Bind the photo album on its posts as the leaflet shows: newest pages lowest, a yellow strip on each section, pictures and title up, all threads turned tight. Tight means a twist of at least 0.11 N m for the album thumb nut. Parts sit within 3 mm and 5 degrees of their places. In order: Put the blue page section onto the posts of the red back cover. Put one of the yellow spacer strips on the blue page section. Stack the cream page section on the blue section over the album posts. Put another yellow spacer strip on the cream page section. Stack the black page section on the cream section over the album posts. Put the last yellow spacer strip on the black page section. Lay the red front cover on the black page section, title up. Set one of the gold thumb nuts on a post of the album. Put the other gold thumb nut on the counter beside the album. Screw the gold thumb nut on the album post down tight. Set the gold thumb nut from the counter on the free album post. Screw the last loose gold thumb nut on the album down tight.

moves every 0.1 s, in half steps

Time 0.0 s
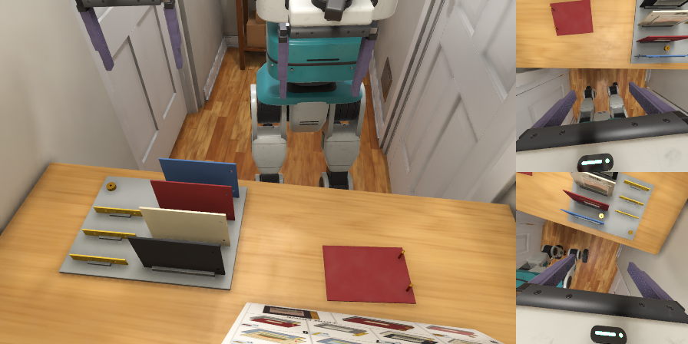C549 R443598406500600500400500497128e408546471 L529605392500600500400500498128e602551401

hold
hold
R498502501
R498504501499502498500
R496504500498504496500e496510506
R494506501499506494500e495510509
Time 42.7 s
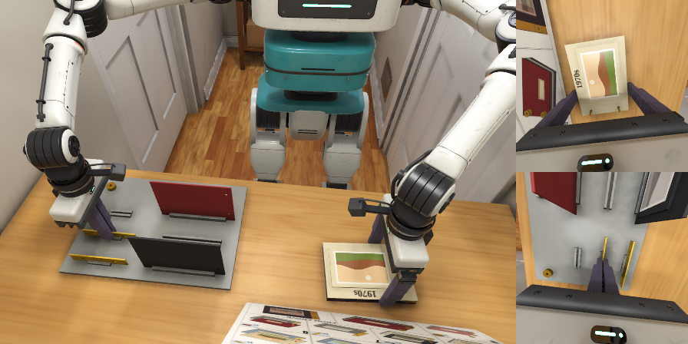C549 R417666351500600500489500401002e414575422 L559668329500600500504500600119e606571380

hold
hold
R500478500 L500500500500500500510
R500454500
R500424500e496466509
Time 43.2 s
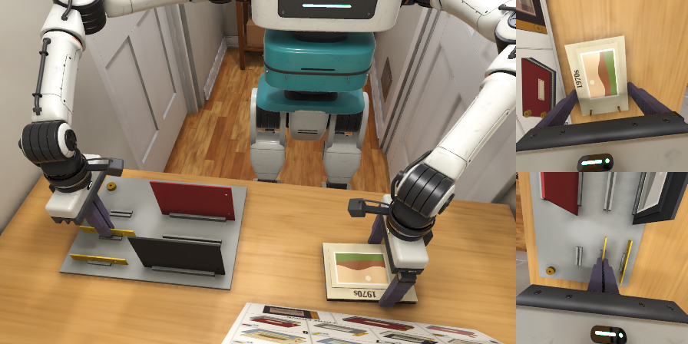C549 R417661351500600500489500401002e414573423 L559668329500600500504500600119e606571380

R505404501502504499500e500458507 L500494500
R529402501508520490500 L500474500
R550416503515536482500 L498450501
R564440502518546480500 L481428504500500504500
R571462502519550477500 L459418510502500511500
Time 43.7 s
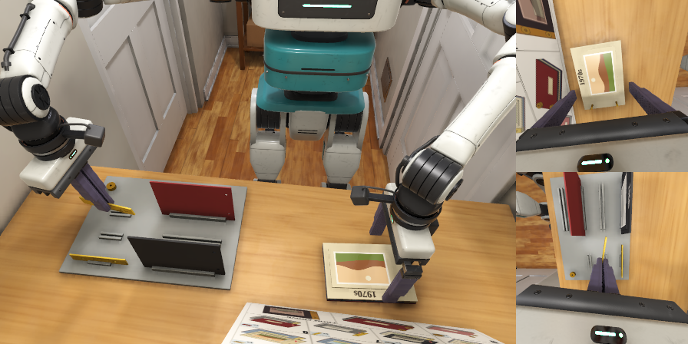C549 R426638351511599507466510407002e416565421 L558658330498600500504500600128e607566381

R573474501521552476500 L425422519502502522500
R573478501521552476500e515498482 L394430526502502534500
R573476501520552474500e507498491 L380434529504502537500
R573474498518552475500 L378432530504502537500
R571474498518552475500 L377432531502502538500
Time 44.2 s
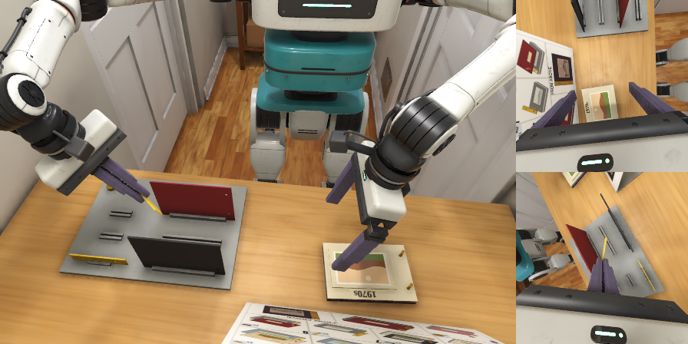C549 R447631351538591512431537437002e419566418 L530638336470595502506500600128e607560382

R570474496518552475500 L378430530502502538500
R571474495520552474500e489498513 L380430529504502537500
R571474495521552476500e486498520 L380430529504502537500
R569474494519552477500e480502526 L386432528502502538500
R564474494517548478500 L395436527502502534500
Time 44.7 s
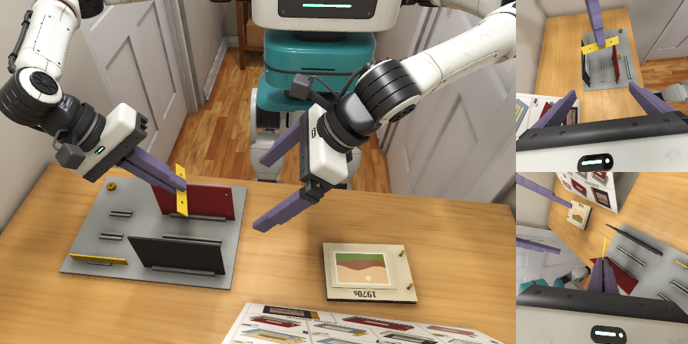C549 R466624350561579503422561484002e415566422 L497619345439579505508500600128e602562381

R551478495514540480500 L419450520502500527500
R535486496510528485500 L443468513502500520500
R519494496505514492500 L466490506
R506498499 L480506502
L488512500498500501500
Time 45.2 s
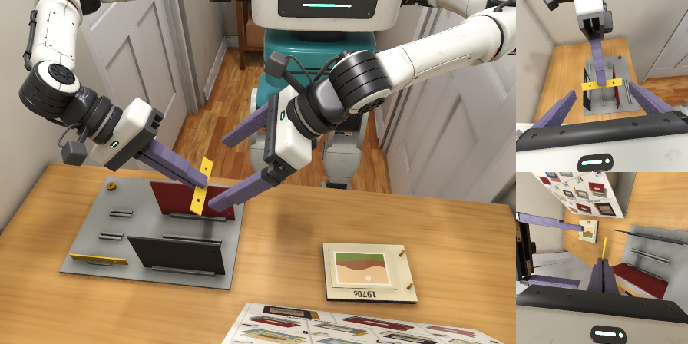C549 R475620349569572494428569506002e413567426 L483612348429570506508499600128e596564381

L492510502
L497506502
hold
hold
hold
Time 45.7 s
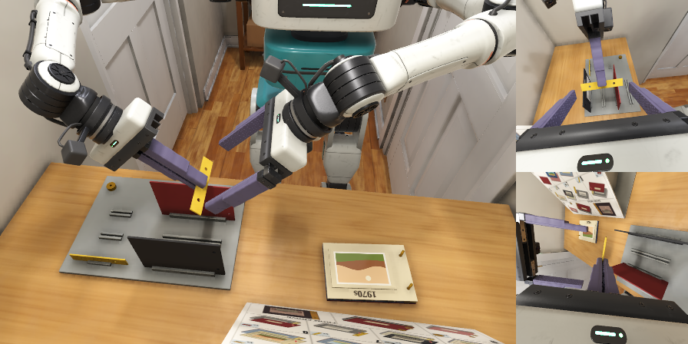C549 R474620349569572494428569506002e412567426 L482613348429570506508500600128e596564381

L487510501
L474522504
L472528503
L475524501
R500500500 L480520502
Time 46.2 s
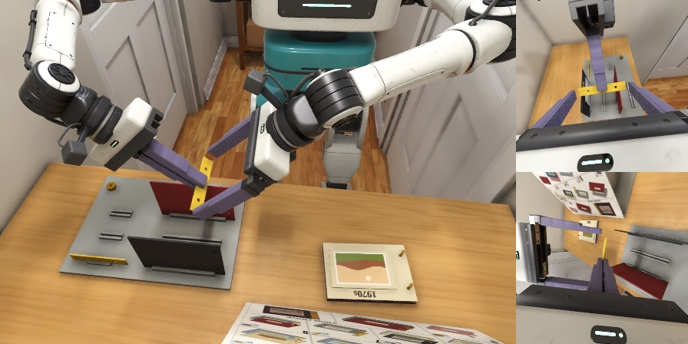C549 R474620349569572494428569506002e412567426 L475619349429570506509500600128e590567381

L482518501
L488510500
hold
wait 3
L500500500500500500491
hold
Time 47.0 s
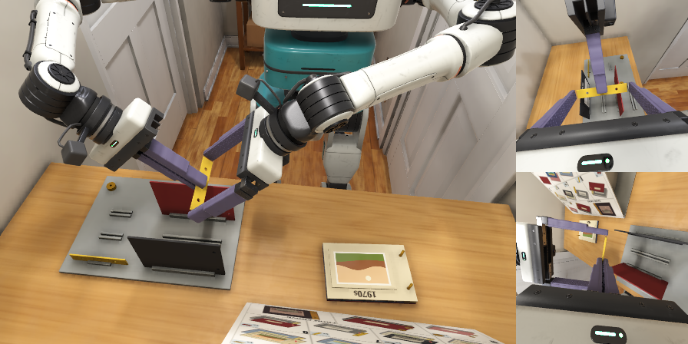C549 R474620349569572494428569506002e412567426 L474621349429570506508500600128e588569381

hold
hold
L500500500500500500491
hold
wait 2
R500500500500500500538
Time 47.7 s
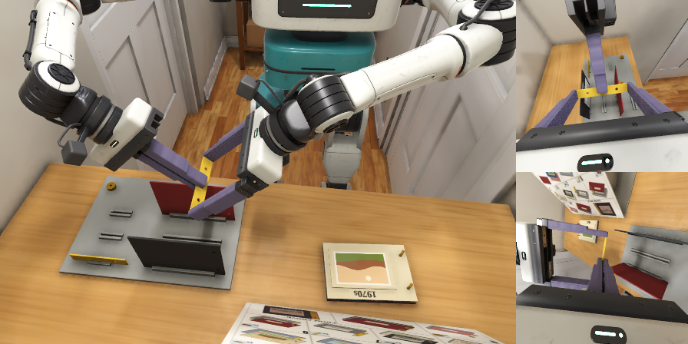C549 R474620349569572494428569506002e413567426 L474621349429570506508500600120e588569381

hold
hold
hold
hold
hold
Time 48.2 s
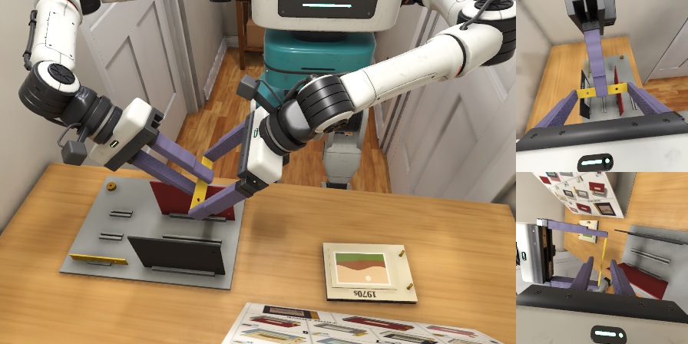C549 R474620349569572494428569506040e413567426 L474621349429570506508500600120e588569381

R491490501 L509510499
R473472502 L527526498
R462470499496488505500 L553538492500500493500
R460484491488466514500 L585544482499498479500
R467500484483452522500e542478449 L609546472498498469500
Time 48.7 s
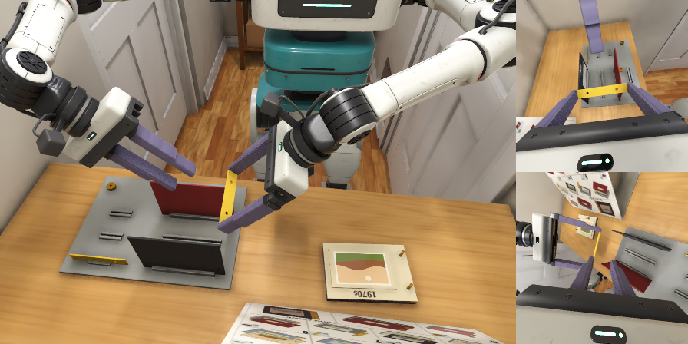C549 R466616348565576501424564489040e414565424 L488629346436576504507500600120e595569380

R474510483480448526500e545482447 L619546469499498463500
R475512482480446526500e548490448 L623546469497500460500
R474514483480446526500e548488451 L625544468497500460500
R473514479480446526500 L625542468499498459500
R473512479480446526500 L626542469499498459500
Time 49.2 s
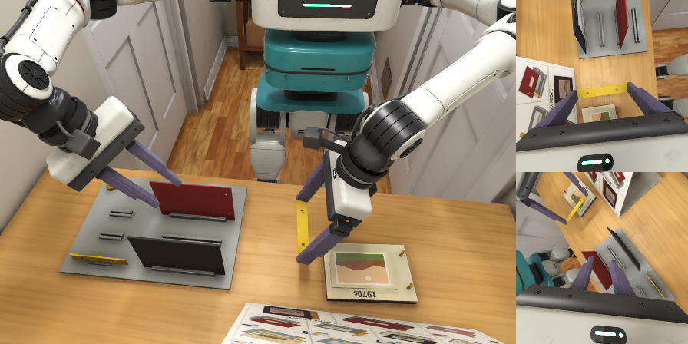C549 R459619343541590513430540441040e427561410 L522642337467594502506500600120e602563381

R473514479479448524500 L625542468497498460500
R472514477479448524500 L625542468497498460500
R472512477480446526500 L611542471496498463500e494494501
R472512477480446526500 L586544477497500472500
R473514474479448524500e505486501 L555544486499500482500
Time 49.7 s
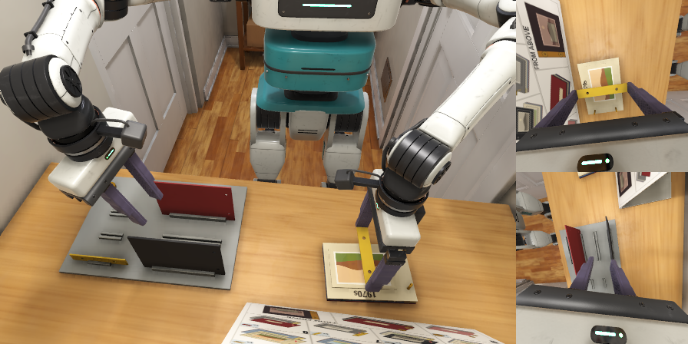C549 R452622336513599508464513408040e434560405 L551654330498600500505500600120e603562381

R473520474479448524500e499486505 L525544495499500491500
R480526477483458519500 L503532498
R487536487490476511500
R492538495496490505500 L498502501
R497530499
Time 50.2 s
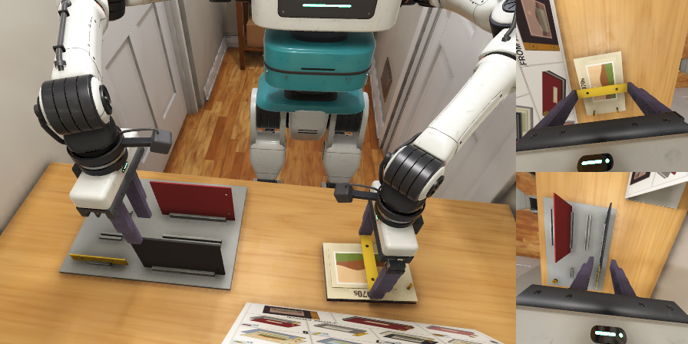C549 R447631332500600500489500401040e433560406 L553659330500600500505500600120e602566381

R502520499
R502514499
R500510500
hold
hold
hold
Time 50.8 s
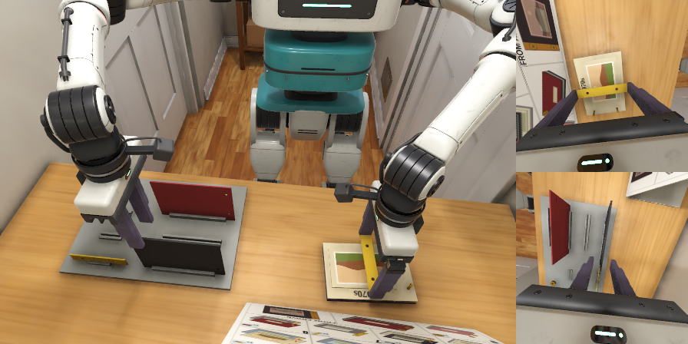C549 R448634332500600500489500401040e432562406 L553659330500600500505500600120e602566381

R501512502 L522502498
R501524502 L545504497
R502528499 L562506495
R502526499 L568506497
R500526500 L560506499
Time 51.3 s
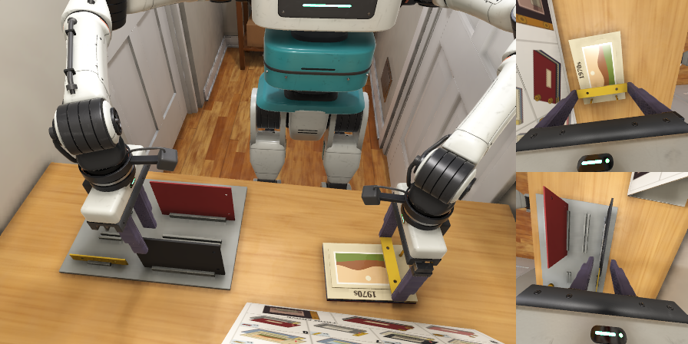C549 R448639332500600500489500401040e432564406 L565660329500600499505501600120e611565382

R500526500 L547506497
R500526500 L527506498
R500526500e502504496 L509508499
R498524501 L500512500
R500520500 L500516500
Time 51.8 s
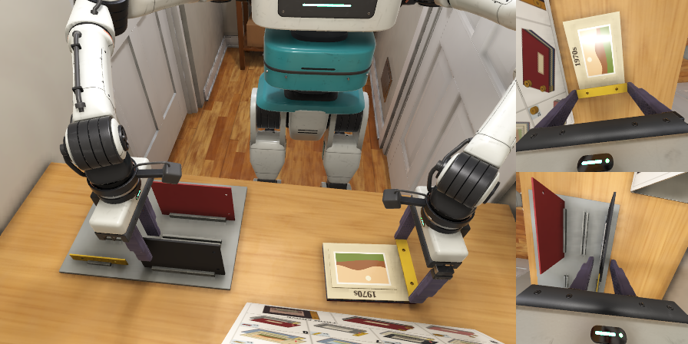C549 R448646333500600500489500401040e432566405 L571662329500600500505500600120e615566383

L500516500e503518498
L500514500e506520499
R500500500 L500508500
R500500500
hold
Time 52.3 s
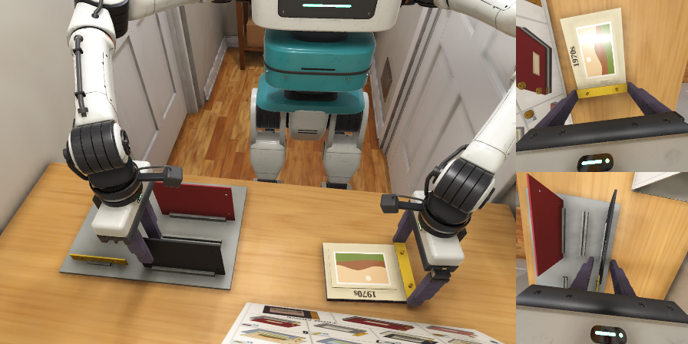C549 R448648332500600500489500401040e432567405 L571665329500600500505500600120e616569382

hold
R500500500500500500460 L500506500
L500512500
hold
hold
hold
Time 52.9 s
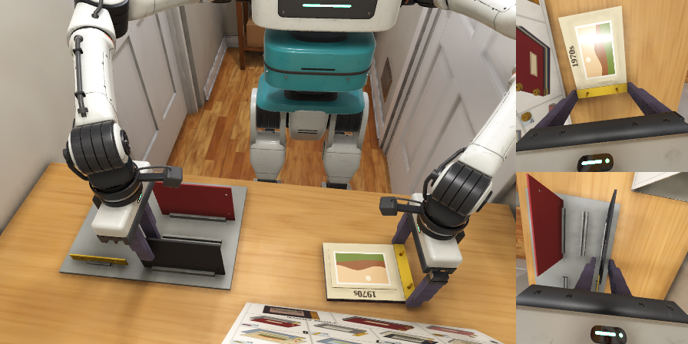C549 R448648332500600500489500401019e432567405 L571667329500600500505500600120e616570382

L500500500
hold
hold
R500480500 L500500500500500500510
R500456500
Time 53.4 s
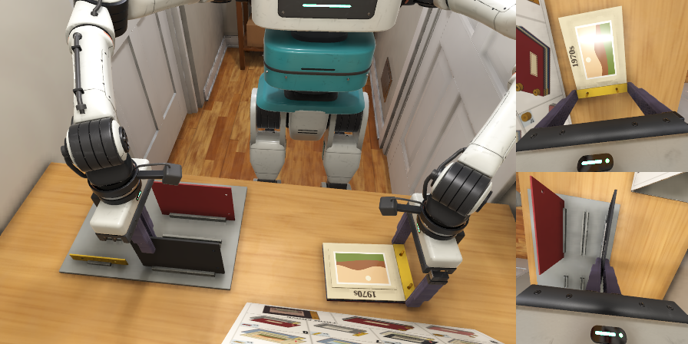C549 R448645333500600500489500401006e432567405 L571667329500600500505500600120e616570382

R500426500
R501406502e507458503 L500496500
R503388501502504499500e515450505 L500476500
R506388506505510497500e520458502 L497452502
R516416519510526489500e516472500 L480434502496508505500
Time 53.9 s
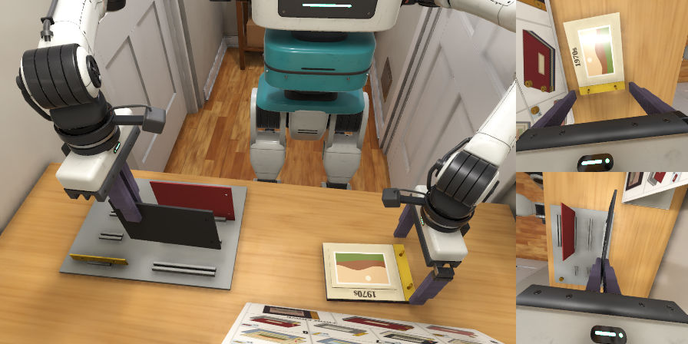C549 R449618334502600502483502402006e434556406 L571660329499600499505501600128e616567383

R525452530517542481500e507488503 L457426502492520510500
R527480533519548477500 L429434502488536514500
R527496533519550477500 L407446504483546519500
R528504532519550477500 L398452505481550523500
R530504531518550475500 L398452505481550523500
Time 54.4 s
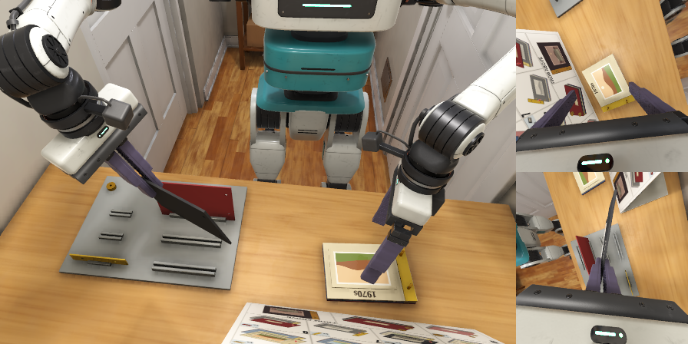C549 R456614342527596512444525422006e432557408 L548643330480597488541519589128e618560385

R530504531518550475500e463512524 L396452506481550523500
R529504529519550477500e461510532 L396452509481550523500
R528504528519550477500e459514536 L397450507481550523500
R528504528518550475500e455518541 L398450509481550523500
R528502528518550475500e453520546 L397450510481550523500
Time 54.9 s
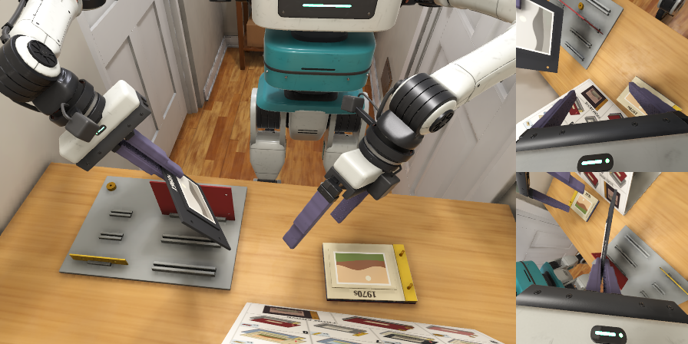C549 R464616350552585508423551461006e420560418 L520630332455588487570544556128e613562383

R527500526519550477500e456514554 L397450510479550524500
R524502525519550477500 L398450512479550524500
R523502523517546478500 L400450513481550523500
R520502518515536482500 L403452513483548522500
R513500511511526487500 L412456513483544522500
